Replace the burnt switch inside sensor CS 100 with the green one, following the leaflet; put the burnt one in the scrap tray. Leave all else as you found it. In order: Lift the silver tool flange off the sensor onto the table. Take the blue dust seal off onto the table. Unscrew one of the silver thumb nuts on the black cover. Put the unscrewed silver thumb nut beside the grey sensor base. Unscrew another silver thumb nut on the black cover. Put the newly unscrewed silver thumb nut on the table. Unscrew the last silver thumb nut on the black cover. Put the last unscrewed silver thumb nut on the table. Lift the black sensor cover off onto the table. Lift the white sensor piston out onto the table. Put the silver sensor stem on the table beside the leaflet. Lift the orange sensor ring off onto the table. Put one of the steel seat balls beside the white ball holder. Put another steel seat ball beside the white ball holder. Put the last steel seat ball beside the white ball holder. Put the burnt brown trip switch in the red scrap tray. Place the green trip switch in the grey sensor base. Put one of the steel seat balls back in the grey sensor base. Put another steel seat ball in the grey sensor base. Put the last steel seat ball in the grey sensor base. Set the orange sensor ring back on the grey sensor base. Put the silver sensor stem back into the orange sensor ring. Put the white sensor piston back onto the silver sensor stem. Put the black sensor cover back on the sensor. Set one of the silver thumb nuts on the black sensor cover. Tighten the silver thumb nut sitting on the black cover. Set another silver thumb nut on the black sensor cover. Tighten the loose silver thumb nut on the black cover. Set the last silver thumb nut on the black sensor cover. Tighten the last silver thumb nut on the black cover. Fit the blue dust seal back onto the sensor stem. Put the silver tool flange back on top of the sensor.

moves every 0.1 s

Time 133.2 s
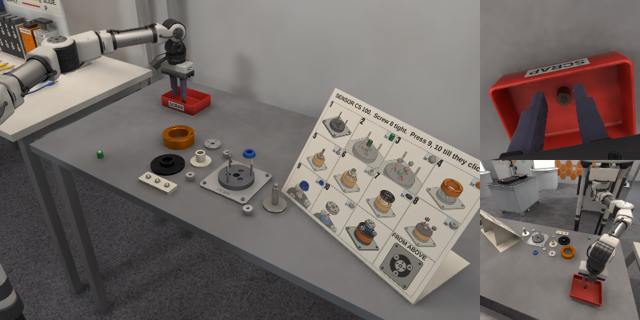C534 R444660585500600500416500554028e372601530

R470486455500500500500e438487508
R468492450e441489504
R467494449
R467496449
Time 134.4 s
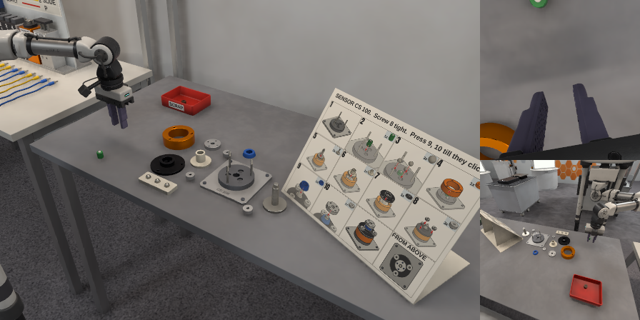C534 R406656526501600500416501554028e315593524

R469509451e473501486
R473512458e478500487
R479514466
R487514480
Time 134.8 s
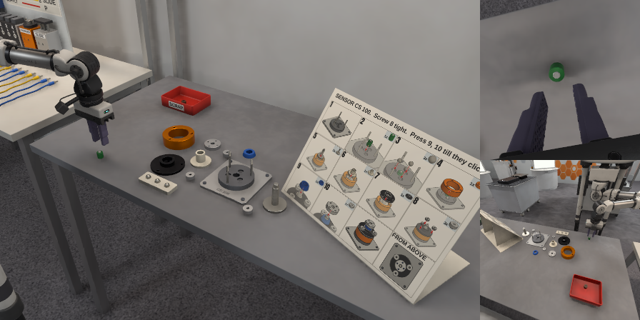C534 R394661508501600500416501554028e305594519

R495511491
R499506498500500501500
hold
hold
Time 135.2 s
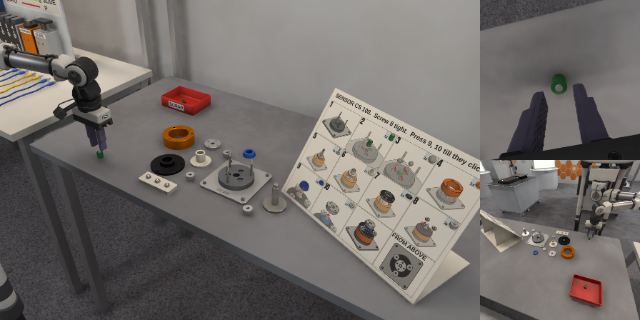C534 R394663506500600500416500554028e304595519

R499507499
R499513498
R499515498
R500511499
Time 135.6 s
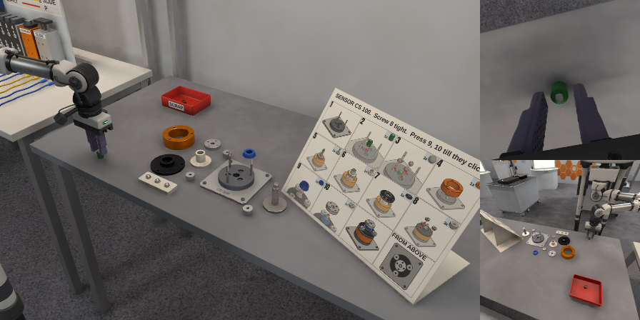C534 R393667506500600500416500554028e304597519

R500506500
hold
R500500500
R500500500500500500485
hold
R500500500
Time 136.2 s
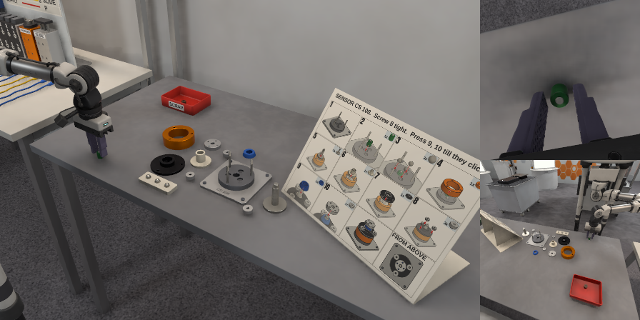C534 R393668506500600500416500554027e305598519

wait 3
R500500500500500500495
hold
hold
R500493500
R503485499
